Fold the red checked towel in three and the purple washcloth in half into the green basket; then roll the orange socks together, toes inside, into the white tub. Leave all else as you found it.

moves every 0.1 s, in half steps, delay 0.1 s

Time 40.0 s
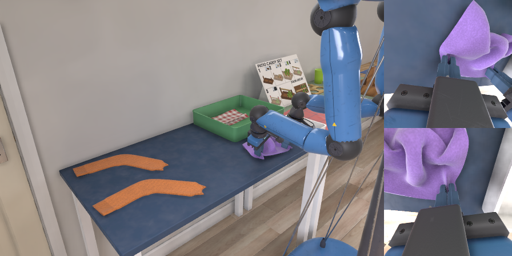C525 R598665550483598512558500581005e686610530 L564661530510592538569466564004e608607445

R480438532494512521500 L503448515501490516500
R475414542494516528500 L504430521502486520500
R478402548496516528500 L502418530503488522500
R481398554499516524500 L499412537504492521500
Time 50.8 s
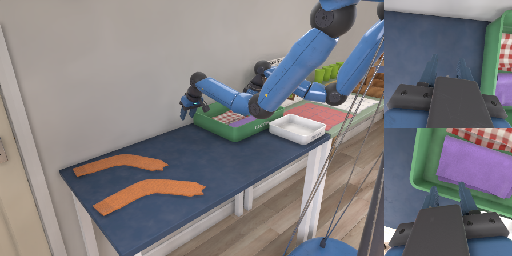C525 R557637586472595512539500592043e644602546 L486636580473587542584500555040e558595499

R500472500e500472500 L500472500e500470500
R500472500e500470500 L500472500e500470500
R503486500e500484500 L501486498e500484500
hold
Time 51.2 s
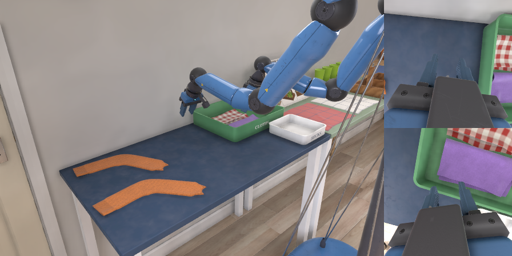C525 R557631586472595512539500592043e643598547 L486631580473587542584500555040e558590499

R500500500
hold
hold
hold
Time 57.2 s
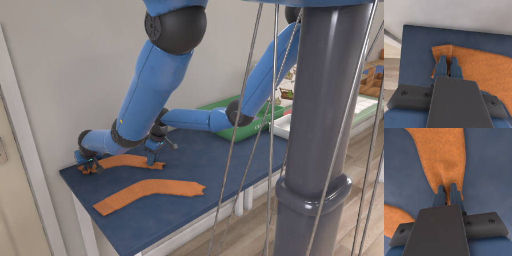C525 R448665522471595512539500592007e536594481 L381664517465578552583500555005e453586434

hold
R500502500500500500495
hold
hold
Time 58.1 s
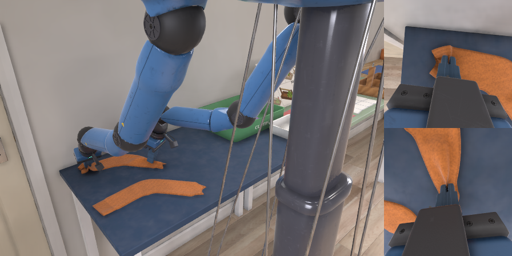C525 R449660521471595512539500592003e537595480 L382660516466579551583500555004e455588432

R535438469500498500500 L534434460500496500500
R546446460500494497500 L546442447500492500500
R553460455500490497500 L554460438500490500500
R554474453500488500500 L558478431498490499500
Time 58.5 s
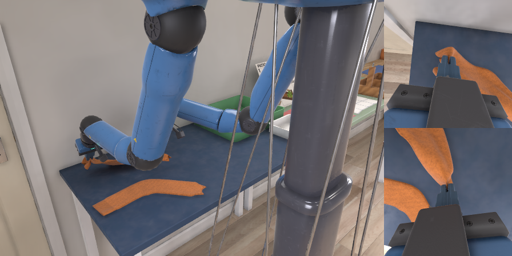C525 R457648514471595511536500593003e546599476 L390646507464579550581500559004e465596422

R557488453500488500500 L561490428498490499500
R560494453500488500500 L561494428498490499500
R561496451500488500500 L564496428500488497500
R559496450500490500500 L564496428498488499500
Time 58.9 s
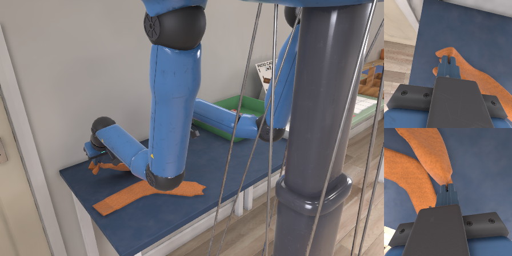C525 R470645504470595509528500596003e559603469 L404644491461580546576500565004e479603408

R561496448498490499500 L564498428498490499500
R557496453498490499500 L558498431498490499500
R534498473 L535500459
R511500493
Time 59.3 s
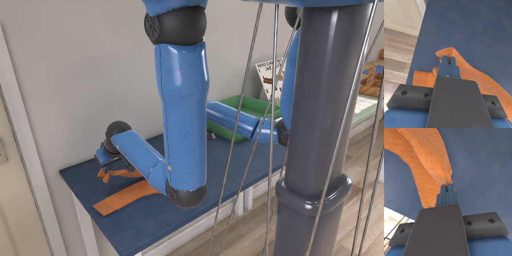C525 R483644493469595506521500598003e573605464 L417643476458581542571500570004e493605393

L499502502
hold
R500500500500498500500
hold
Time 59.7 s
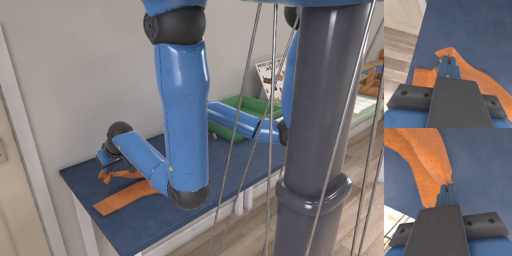C525 R483644493470595506521500598003e574605463 L417643476458581542571500571004e495605392

hold
R508512471 L508512473498500499500
R511526443500500497500 L515526448
R515536435 L518536441498500499500
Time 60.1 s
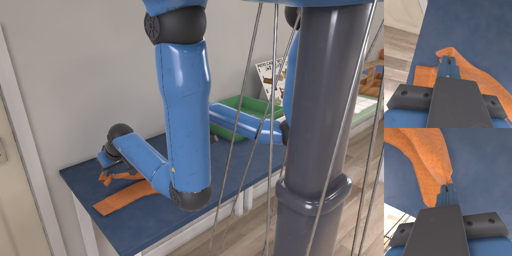C525 R484646489470595506520500598003e576605463 L418645472459581541571500570004e496605390

R514542440500500497500 L517540445
R510544455 L513544457498500499500
R509544469498500499500 L509544469497500498500
R506538482498500499500 L505538481
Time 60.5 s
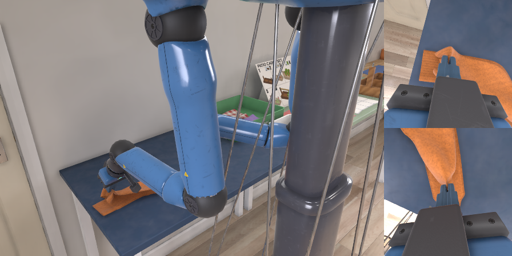C525 R487655477472596506521500598003e581605462 L421654461460582540571500570004e504604384

R502528491498500499540 L501530488498500499540
R501514496498500499540 L496518489501500498540
R500502497500500500540 L490504487500500500540
R500496497500498500540 L487498485500498500540
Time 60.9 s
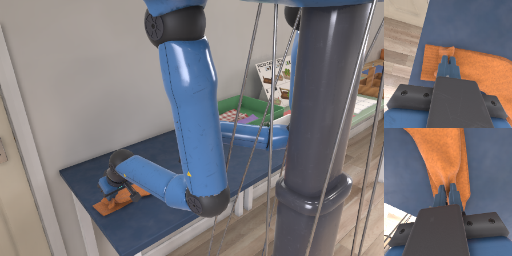C525 R487660475473596505521500598018e583605462 L421660458461583540571500570008e505603383

R500496500500498500535 L487498487500500500535
L491500493
R500498500
hold
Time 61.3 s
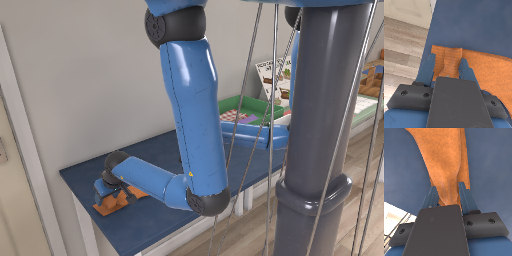C525 R487660475473596505520500598047e583605462 L419660456461583540571500570050e506603384

hold
hold
hold
R512460514 L516462512497502498500
R525424532500502500500 L533428526492508497500
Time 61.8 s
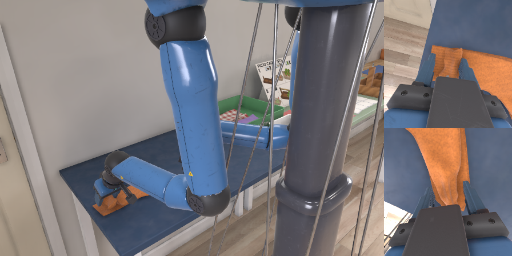C525 R488659475473596505520500598060e583605462 L419659456461583540571500570050e505603384

R538432545500504503500 L550438537481522492500
R548460555500504503500 L565468543468536485500
R556474569502504504500 L576484552464542482500
R559480577502504504500 L583490559462542481503
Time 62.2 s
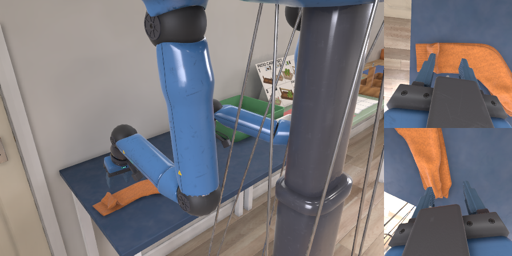C525 R496646486471595506522501597060e587604459 L431648464474592531584505555050e500604386

R564482578502504504500 L587492558463544479500
R565482579502504504500 L589492552463544479506
R562482574502504504500 L595492541467540484500
R558484565503504502500 L599494529473538489509
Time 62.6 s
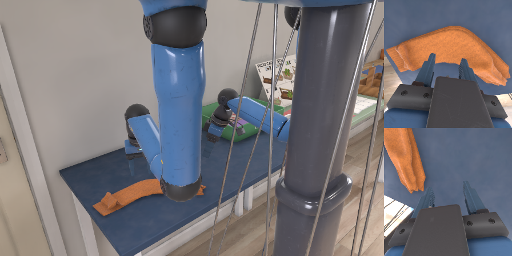C525 R510642503467594508525501597060e591603451 L450646476494599509597503524050e489605399

R548488552502502501500 L607500512484534498500
R538492542502502501500 L614504497495530504510
R533492536 L615504486501528506500
R533492533502500501500 L614506480501528506500
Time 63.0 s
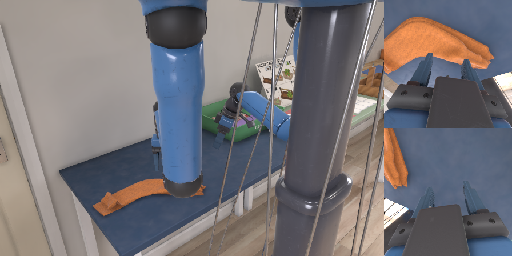C525 R520639515465593509527501596060e588603448 L474646478495600500600505500060e490605402

R531492535502500504500 L614508480499528507500
R530494533 L606506481499526507500
R518496522 L567504489500516503500
hold
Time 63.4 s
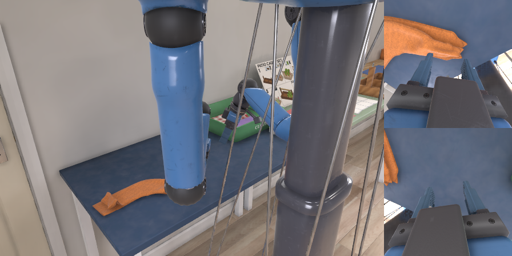C525 R526638522464593510527500596060e584603447 L497647474489599502597511480060e492605396

hold
hold
hold
L501500498
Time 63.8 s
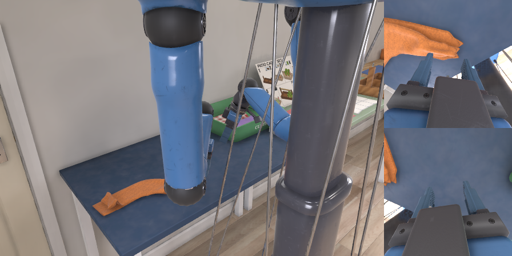C525 R526638522464593510526500596060e583603448 L498648474490599502597511480060e492605396

hold
R500502500
R500502500
hold
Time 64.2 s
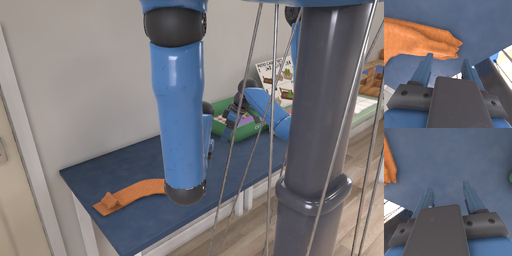C525 R527638522464593510527500596060e583603448 L498648474490599502597511480060e492605395

hold
L498532499502500507500
L498564499503500512500
L500566497
L498552499502500504500
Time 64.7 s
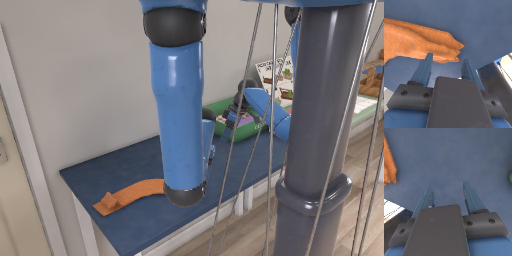C525 R527638522464593510527500596060e583603448 L497655474485599503597515480060e492605394

L498540499
L501530498
L501516498
L500504500500500500490
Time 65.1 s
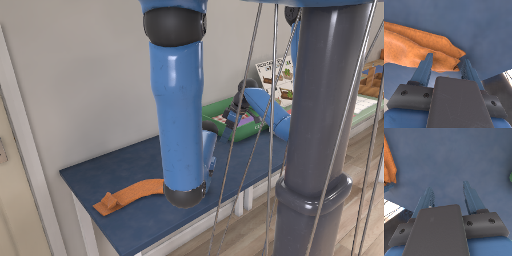C525 R526638522464593510527500596060e583603448 L497664474483598504596517480060e492605393

L493502502500500500490
L485504503500500500490
L479506504
L479506504500500503490
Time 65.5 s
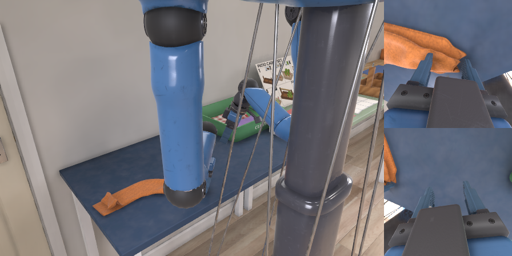C525 R527638522464593510527500596060e583603447 L497665474484599503597516480059e492605393

L479506504500500503490
L478506506500500503490
L485506503500500503490
L490506503500500503490
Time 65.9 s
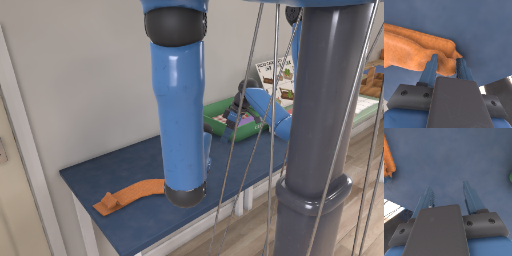C525 R527638522464593510527500596060e583603447 L493665475484599503597516480041e492605394

L494506501500500503490
L494506501500500503490
L496504502500500503490
L496504502500500503490
